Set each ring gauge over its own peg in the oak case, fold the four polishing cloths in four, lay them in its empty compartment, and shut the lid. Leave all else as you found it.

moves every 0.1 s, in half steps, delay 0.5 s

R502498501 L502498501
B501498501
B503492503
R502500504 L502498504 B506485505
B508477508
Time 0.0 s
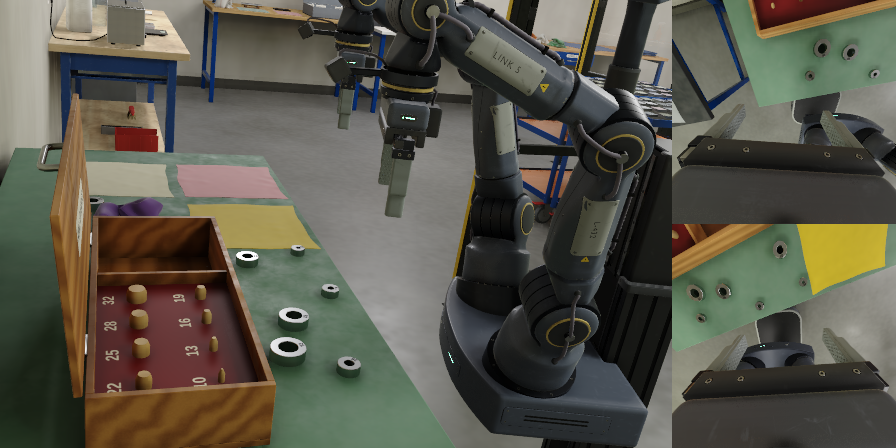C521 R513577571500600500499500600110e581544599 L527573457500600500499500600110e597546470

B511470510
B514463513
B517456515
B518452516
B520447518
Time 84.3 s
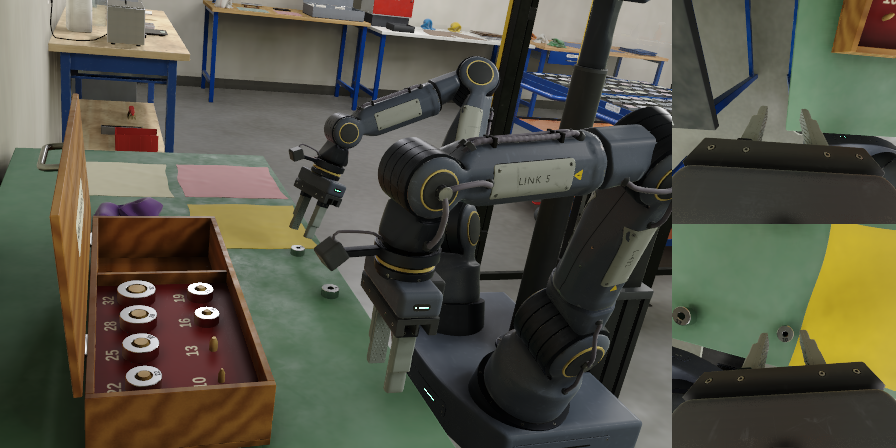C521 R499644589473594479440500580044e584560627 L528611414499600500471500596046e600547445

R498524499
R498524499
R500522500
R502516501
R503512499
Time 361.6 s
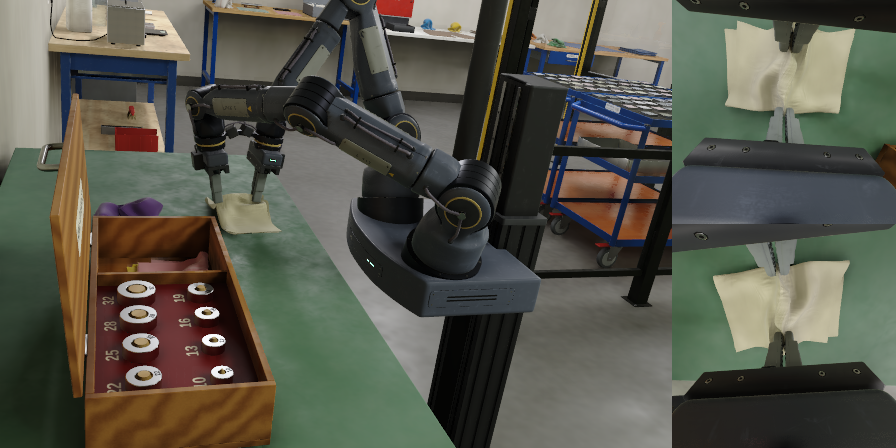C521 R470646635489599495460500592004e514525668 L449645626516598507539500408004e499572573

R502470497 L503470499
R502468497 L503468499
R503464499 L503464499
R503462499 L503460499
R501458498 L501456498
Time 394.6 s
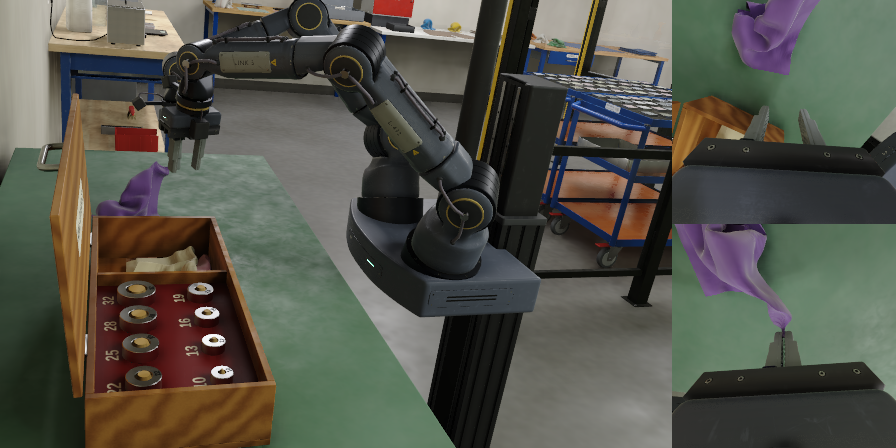C521 R421634641501600500446501584002e489541659 L436616589489598513576500566042e515545554

L486534517501464503500
L484536516501464503500
L485536519502466501500
L485536519502466501500
L484536516501464503500
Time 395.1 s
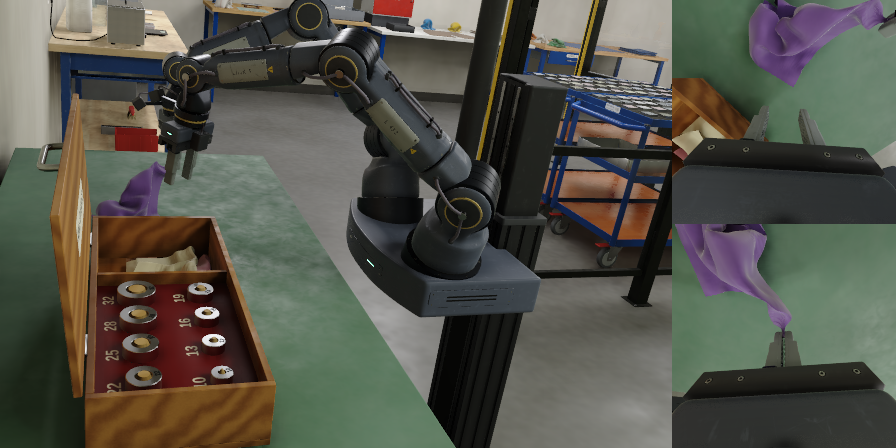C521 R421634641501600500446501584002e489541659 L432625593484598509546500589042e513547560

L486536517499464502500
L487534515499466502500
L488532514501466503500
L489532512501464503500
L490528510500466500500
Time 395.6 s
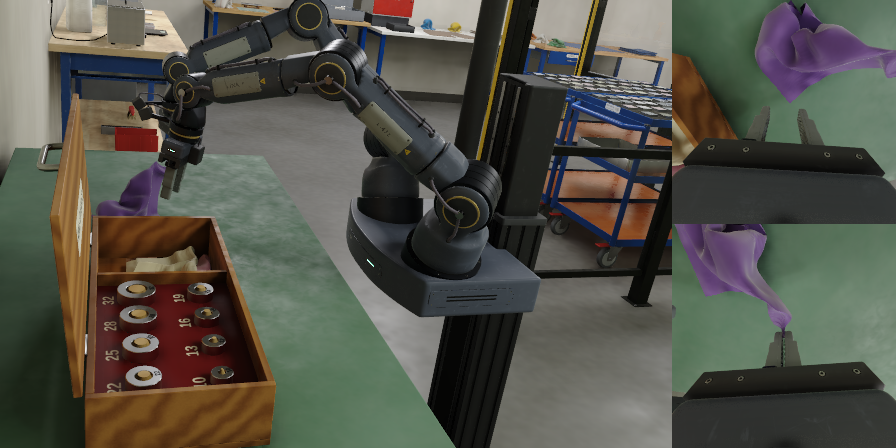C521 R421634641501600500446501584002e489541659 L427635598481598503514500599039e509554569

L492528509500466500500
L495524507502464501500
L497522505501464503500
L499518502499466502500
L502514501500468500500
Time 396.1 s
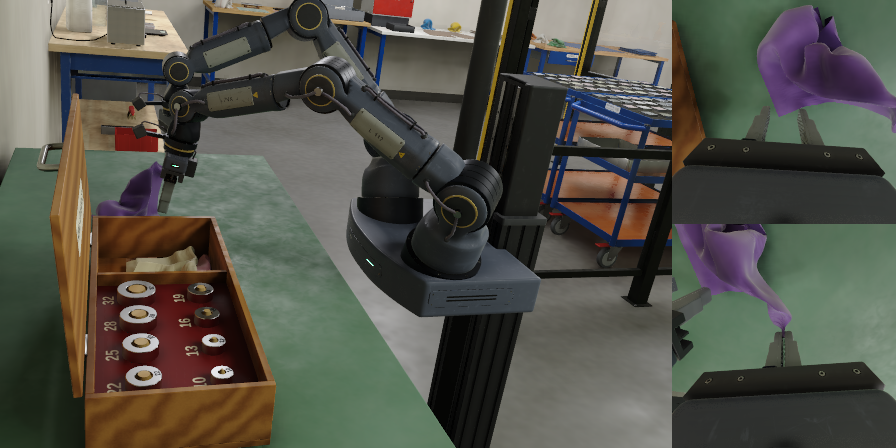C521 R421634641501600500446501584002e489541659 L423645603480598496480500598039e505563579

L503510499500480500500
L502510497
L504510498
L503510499
L503508499
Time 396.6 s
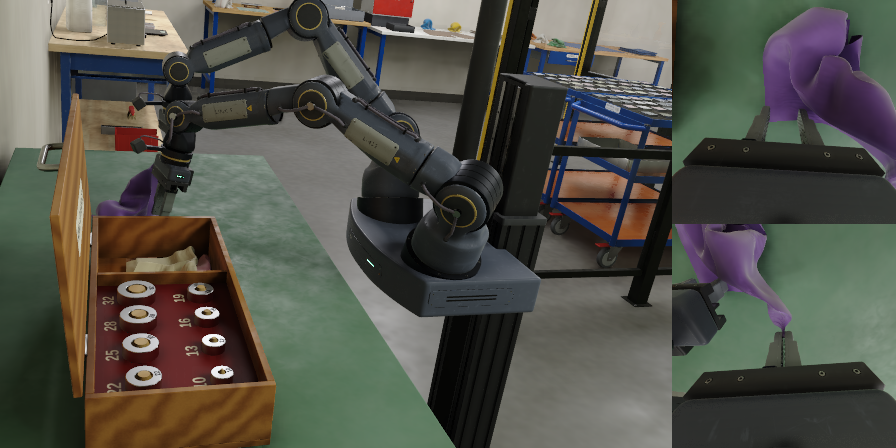C521 R421634641501600500446501584002e489541659 L421652605482598489448500586039e502572585

L501506498500500500497
hold
hold
hold
hold
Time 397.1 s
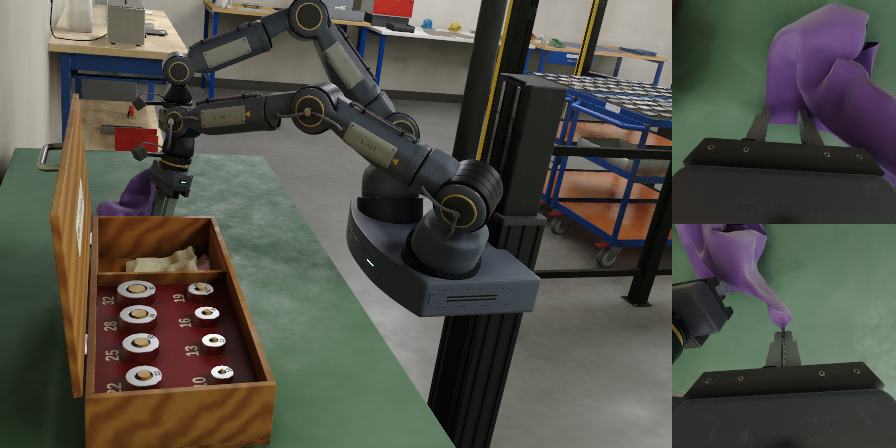C521 R421634641501600500446501584002e489541659 L421655605483598487441500581039e502575586

hold
L504504498500500500494
hold
hold
hold
L504504498500500500495
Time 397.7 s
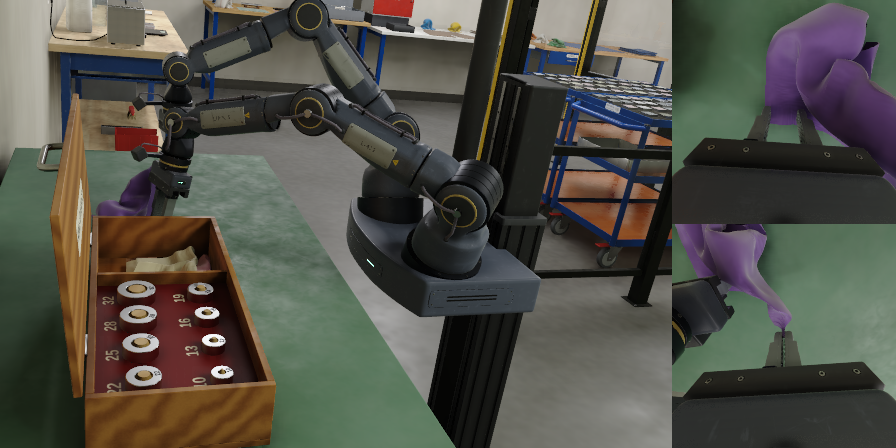C521 R421634641501600500446501584002e489541659 L421655605483598487441500581036e502576586

hold
hold
hold
L504504498500500500494
hold
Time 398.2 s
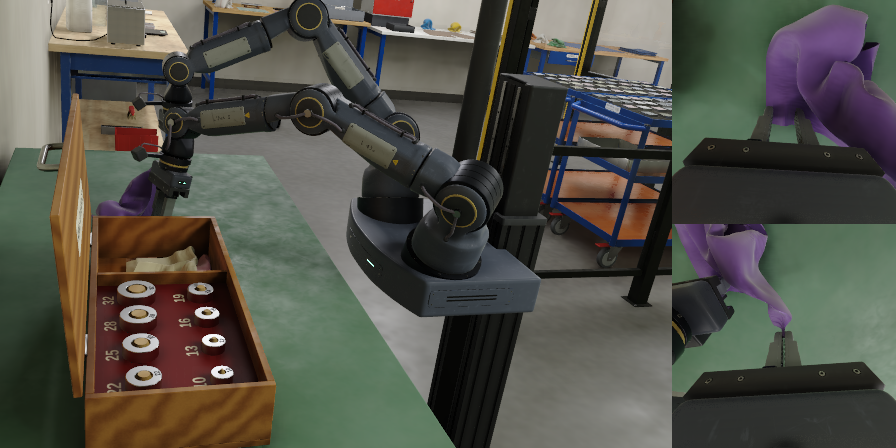C521 R421634641501600500446501584002e489541659 L420655605483598487441500581026e502576586

hold
hold
L504504498501500498494
hold
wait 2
L504504498500500500493
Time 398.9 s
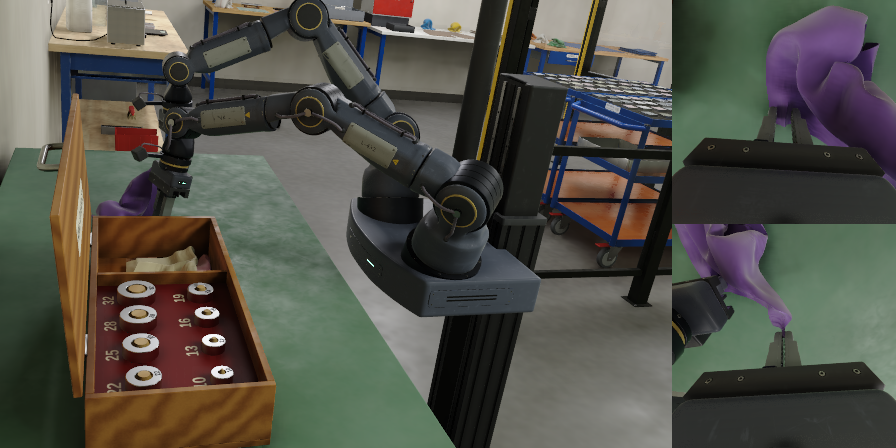C521 R421634641501600500446501584002e489541659 L420655605482598487441500580020e502575586

hold
hold
hold
L504504498500502500495
hold
L504504498498500499500
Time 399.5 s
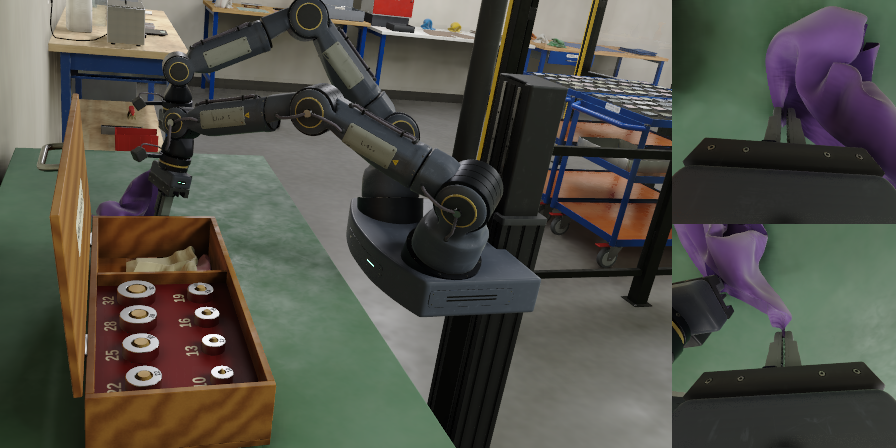C521 R421634641501600500446501584002e489541659 L421655605483598488440500580005e502576586

hold
hold
hold
hold
R503492499 L504496498
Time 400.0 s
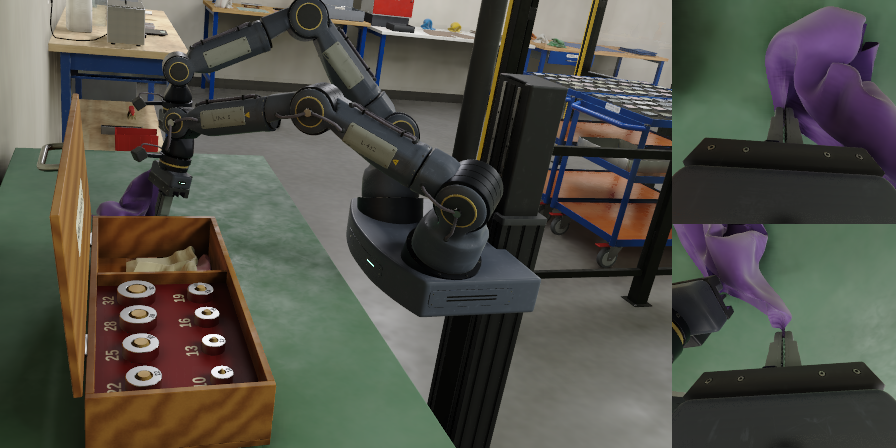C521 R421634641501600500446501584002e489541659 L420655605483598488441499581002e502575586

R503486499 L504486498
R501480498 L504474498
R501476498 L504464498
R503472499502504501500 L504460498501502498500
R504468501 L505454496501506498500
R509466501500506500500 L512450493502508497500
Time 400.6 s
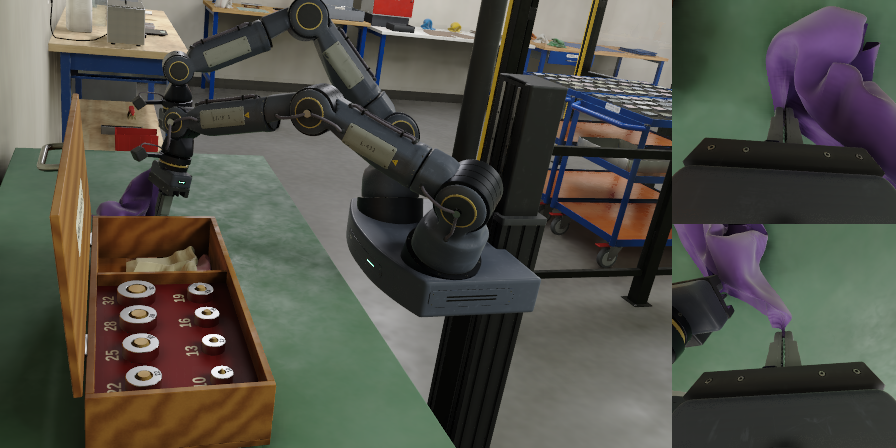C521 R421633641501600500447501584002e489541660 L421655605483598487441500581002e502576586

R515464503500508500500 L519446496503508495500
R523460506500510500500 L528442498505510493500
R526458508500510500500 L534440499505512493500
R529456510500510500500 L540434498505514493500
R534456511500512500500 L544434499506516492500
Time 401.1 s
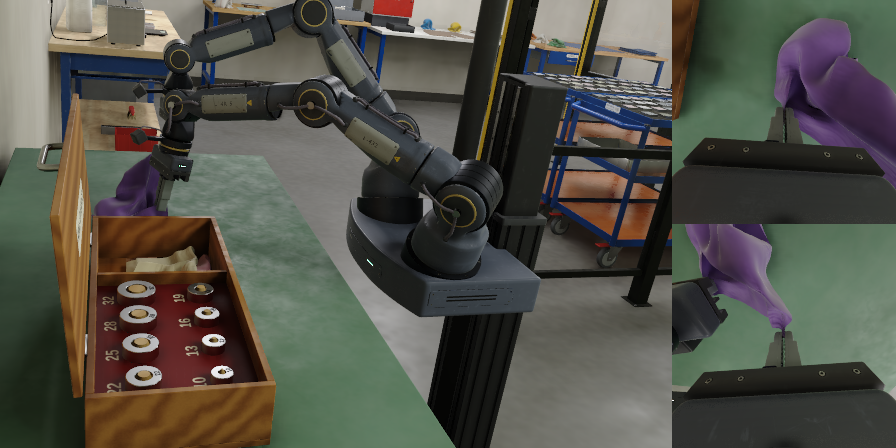C521 R421626641500600500448500586002e492539660 L421645604484598488443500582002e503571585

R538454512500512500500 L549436502504516491500
R540454513500512500500 L554434503504514491500
R543456515500510500500 L555434504504514491500
R546456514501510498500 L558434503503514492500
R550456515501510498500 L560436507503512492500
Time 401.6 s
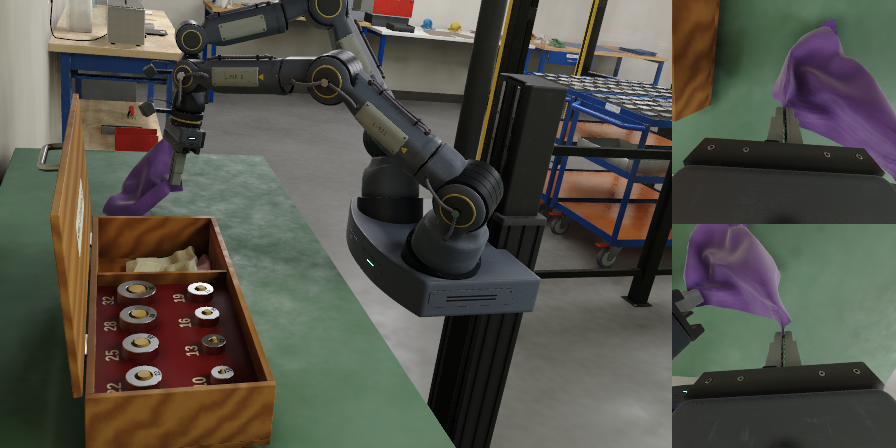C521 R427615644500600500457500590002e499533662 L429628604489599494453500588002e508558581

R550456515500508500500 L564436510502510494500
R552458516500506500500 L565440511502508494500
R551462513500504500500 L563446511501506496500
R551466513 L561450513
R551468513 L560454515
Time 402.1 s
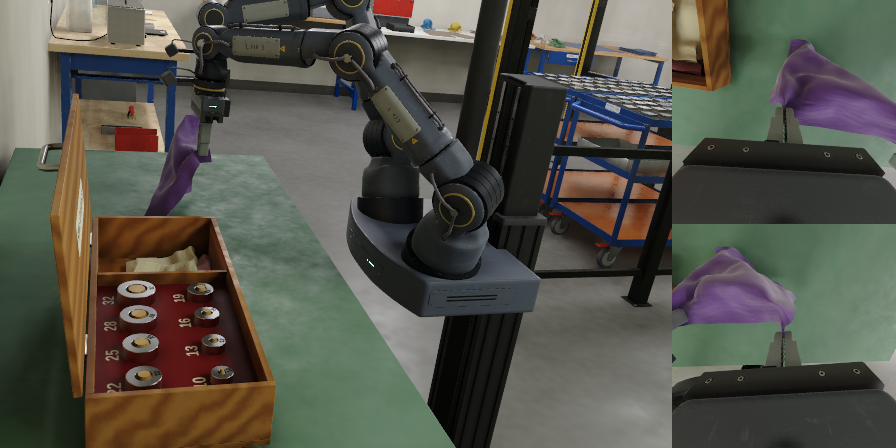C521 R437604648500600500465500594002e511527667 L442612605495600498464500593002e517545576

R550472512 L559458516
R548476511 L558464515
R544480511 L554472513
R541484511501502498500 L550478512
R541490511 L547488513
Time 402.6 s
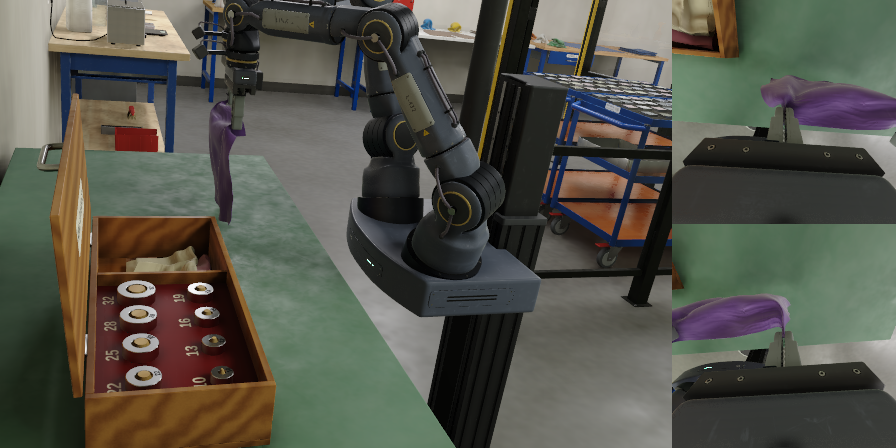C521 R452593653500600500470500595002e525523675 L461595610499600500470500595002e529534573

R536496508 L541496511
R532498507 L538498509
R527498506 L533498508
R523498506 L527498506
R519500504 L521498505
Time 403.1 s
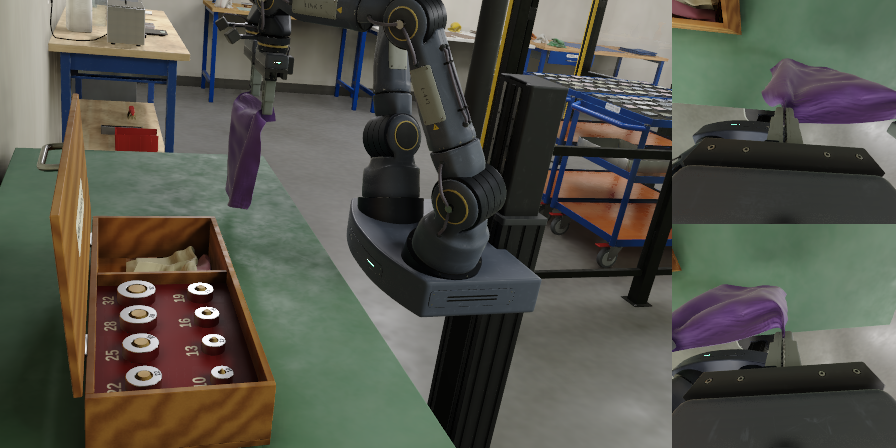C521 R464587656500600500471500596002e537523681 L475587614499600500470500595002e540527571

R512498501 L514500500
hold
hold
hold
hold
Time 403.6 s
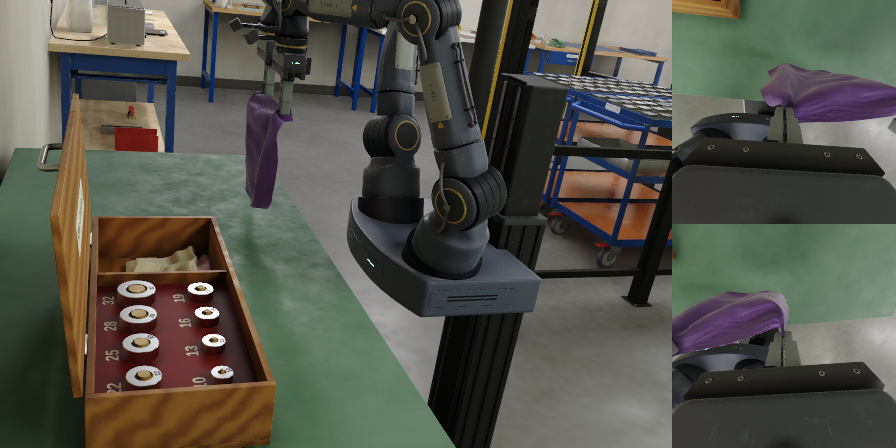C521 R471587659500600500471500596002e544523685 L483587617500600500470500595002e546524569

hold
hold
hold
hold
hold
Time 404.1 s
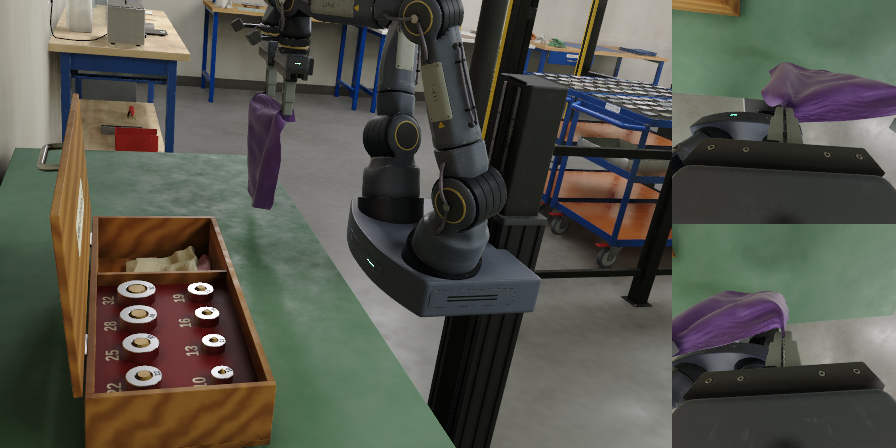C521 R471587659501600500471500596002e545524685 L484587617500600500470500595002e546524569

hold
hold
hold
hold
hold
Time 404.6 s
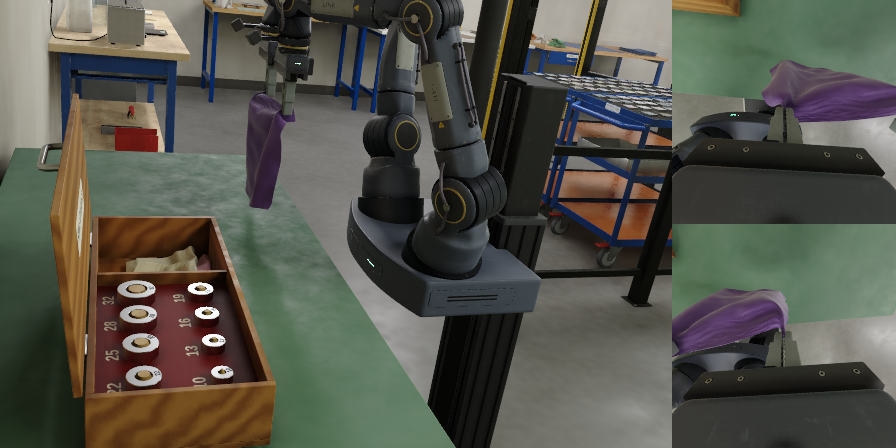C521 R471587659501600500471500596002e545524685 L484588617500600500470500595002e546524569

hold
hold
hold
hold
hold
hold
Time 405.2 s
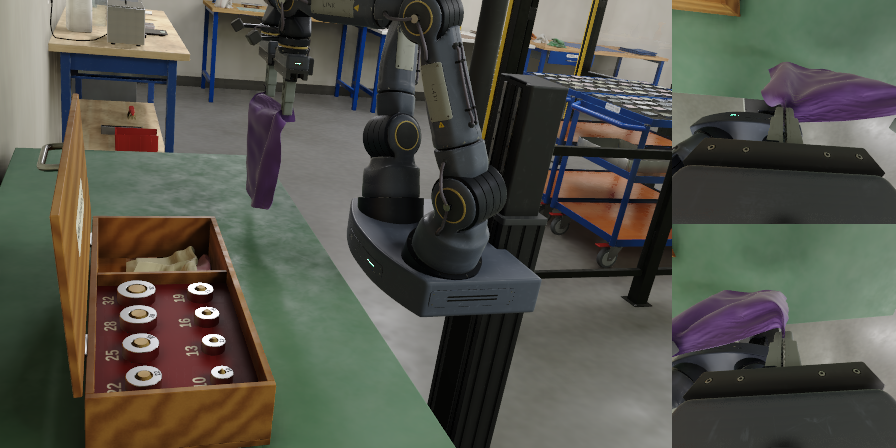C521 R471587659501600500471500596002e545524685 L484588617500600500470500595002e546524569

hold
hold
R509502501 L510502500
R514506505 L516506501
R520510506 L521510502
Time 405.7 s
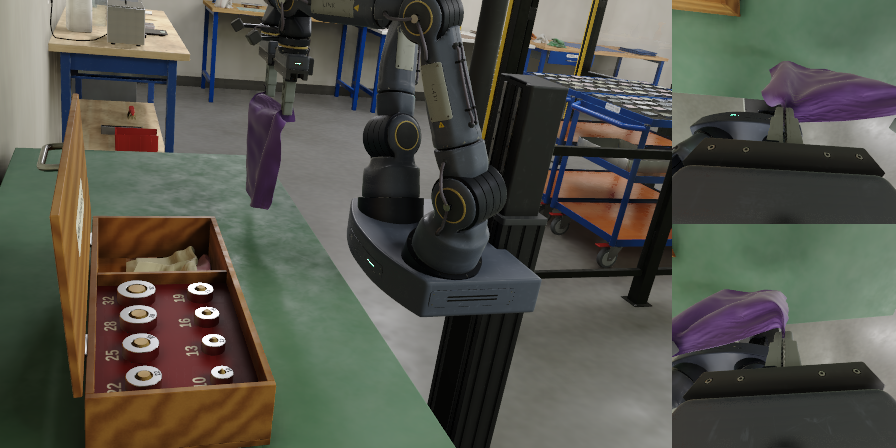C521 R471587659501600500471500596002e545524685 L484587617500600500470500595002e546524569

R523512509 L523512501
R525514510 L526514501
R523516509 L526516501
R519518508 L523520501
R514520507 L517522500
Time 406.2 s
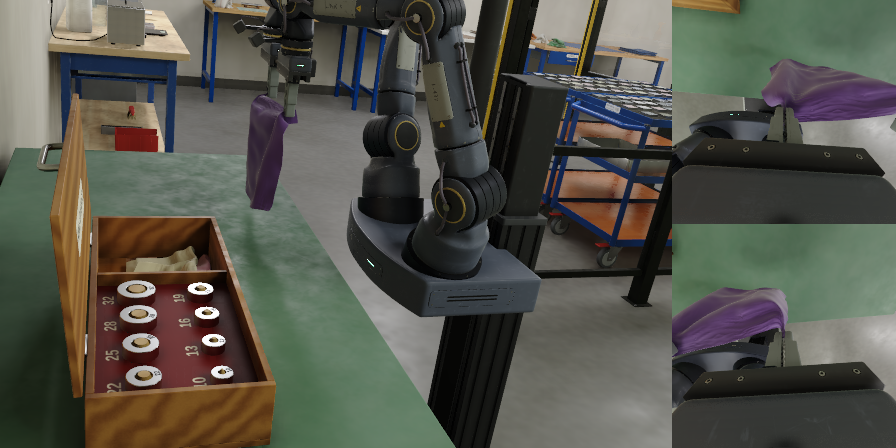C521 R473588659501600500471500596002e546524686 L486588617500600500470500595002e547524569

R507524505 L508524498
R498524499 L501524496
R491526496 L493528493
R485528497 L487530491
R482528495 L482530490
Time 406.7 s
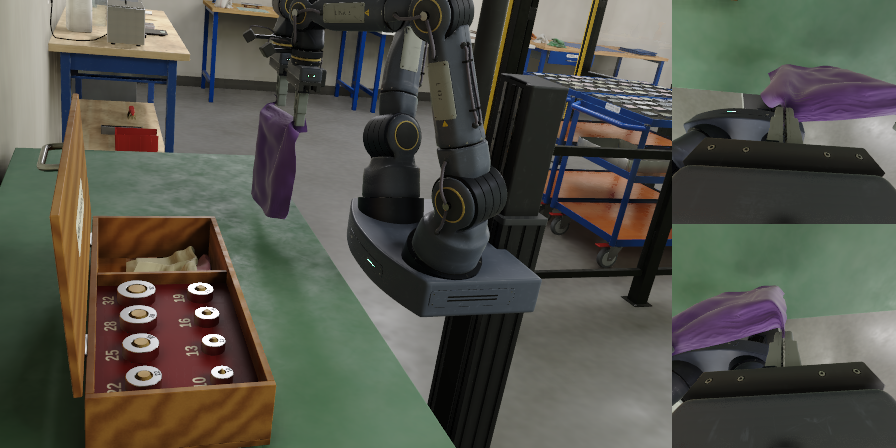C521 R478593662501600500471500596002e551525688 L491593618499600500470500595002e550522568

R478528493 L479528488
R474530492 L475530487
R470530491 L470532487
R467530492 L469532486
R466530489 L469530486
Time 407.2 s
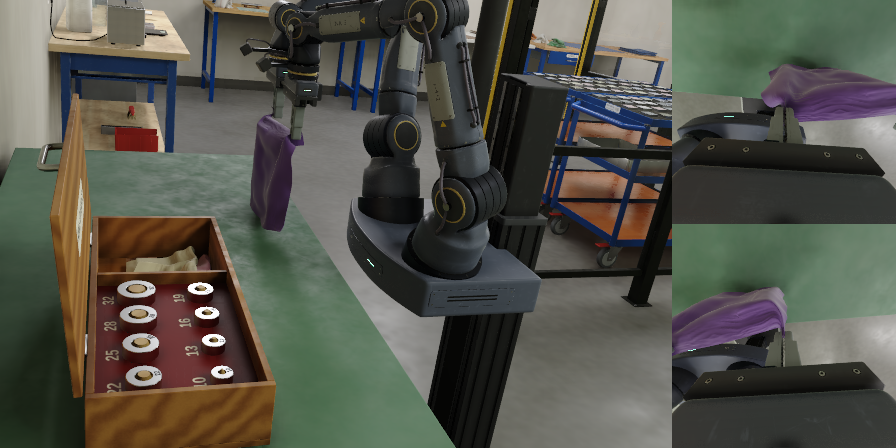C521 R476601661501600500471500596002e548524687 L490601618500600500470500595002e549523568

R465528488 L467530485
R464526490 L465528483
R462528491 L462528484
R464526490 L464526485
R464522490 L467526485
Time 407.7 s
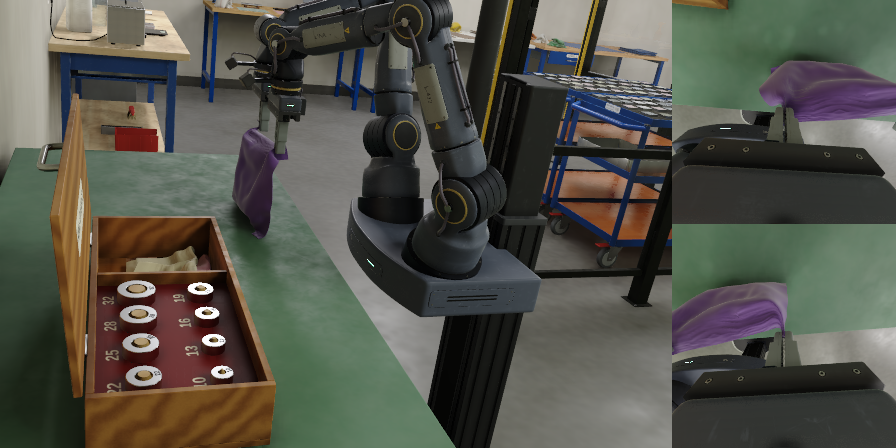C521 R469609659501600500470500596002e539523682 L482609616500600500470500595002e542526570

R464520490 L467524485
R466520489 L467520485
R470518491 L471518485
R471516492 L475516487
R474512492 L476516489
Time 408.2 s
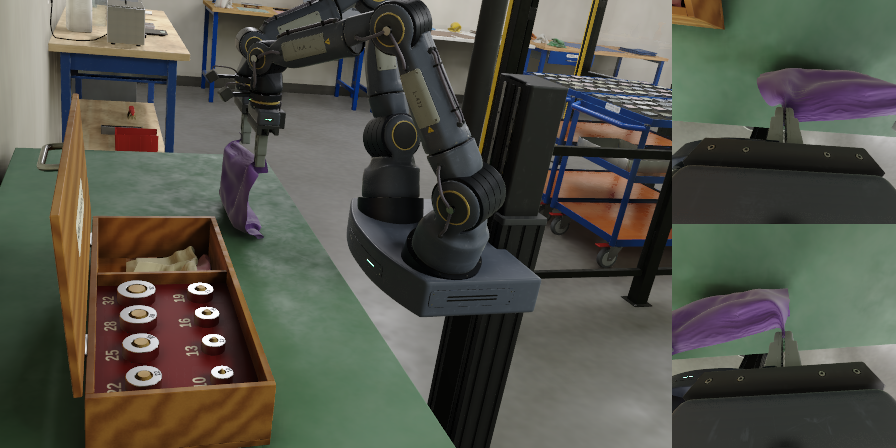C521 R458618656501600500470500596002e526523676 L471618612500600500470500595002e534530572

R480510494 L481512489
R483508496 L485510490
R489504498 L491504492
R492498497 L496500492
hold
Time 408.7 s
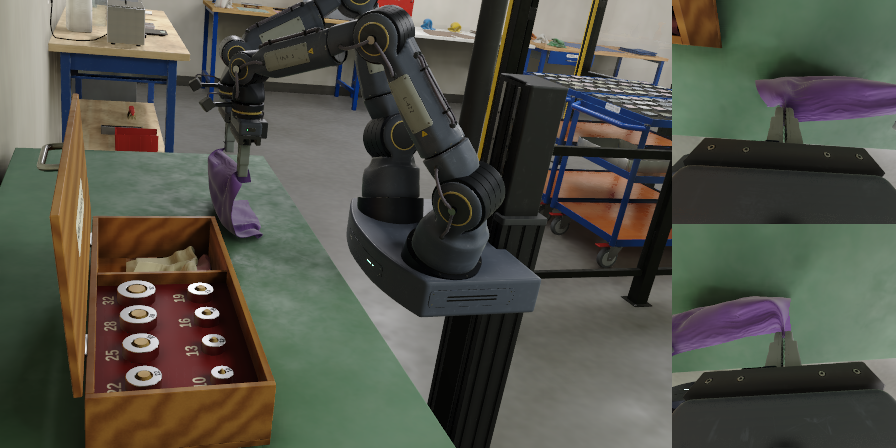C521 R450623653501600500471500596002e516525671 L463623610500600500470500595002e527535573

hold
hold
hold
R504504501 L505504496
R509510504 L508510498
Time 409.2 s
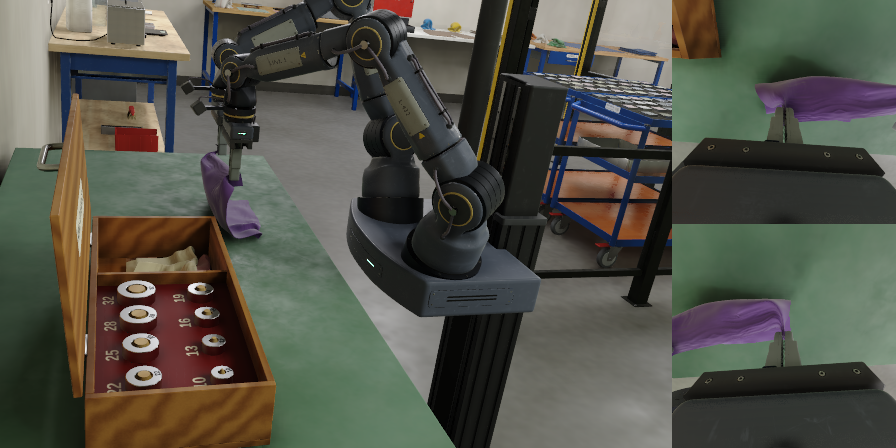C521 R446625652501600500471500596002e512527669 L459625608499600500470499595002e524538573

R514512505 L510514500
R517516504 L513518499
R518520505 L514522500
R522524507 L516526501
R524526507 L518528502
R527528506 L519530501
R529530508 L521532502
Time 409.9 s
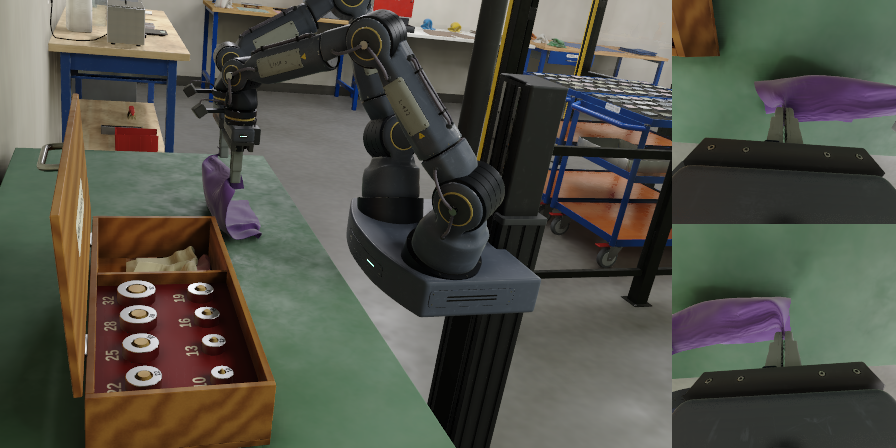C521 R448627653501600500470500596002e512527670 L460627609500600500470500595002e524538574

R529532508 L519534504
R529532508 L519534504
R527532506 L518532502
R525530505 L518530502
R523530506 L517530504
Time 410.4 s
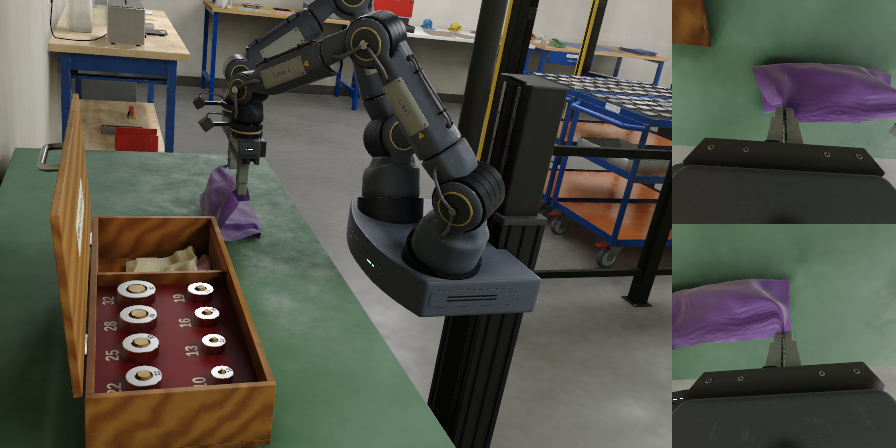C521 R454634654501600500471500596002e513527670 L464634610500600500470500595002e524538575

R521526505 L515526503
R519524504 L513524502
R515522503 L512522501
R513518502 L509518501
R507514500 L506514499
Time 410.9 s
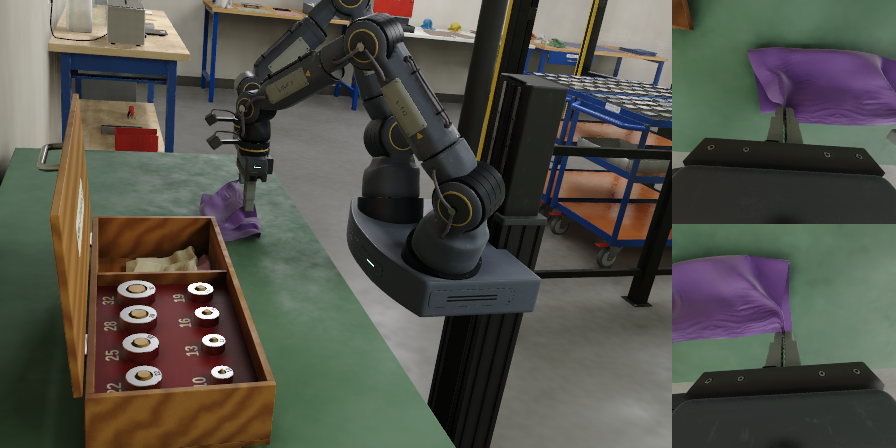C521 R461643656501600500471500596002e512527671 L469644611500600500470500595002e523539577

R503510499 L503512499
R503504499
R503500499
hold
hold
